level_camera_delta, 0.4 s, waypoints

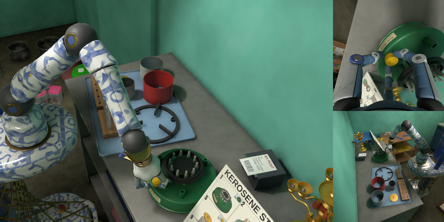R -6 969 700, 23 96 14, 82 -27 50, 30, tips 0 -20 145, 20 10 146, -22 13 146. Base. Camera 1052, 3 68 74, 100 -4 0

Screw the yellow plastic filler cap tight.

R497499506499565500489t500499500i496499498m506497497 B500500500
